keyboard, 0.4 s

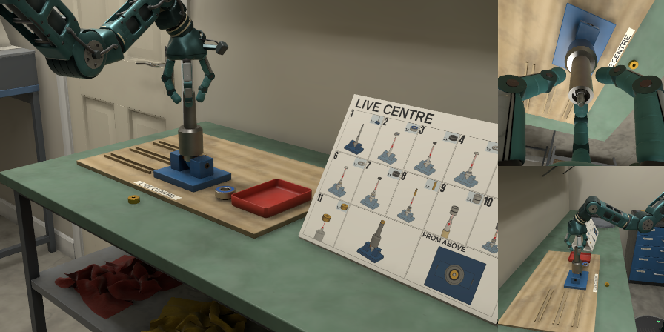R -143 341 1494, 1 100 0, -82 0 -58, 42, tips 0 -30 152, 25 14 152, -25 15 152. Camera 552, 0 32 95, 100 1 0

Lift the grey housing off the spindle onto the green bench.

> f1 x9 thumb 0 4 0 index -4 -2 0 middle 4 -2 0
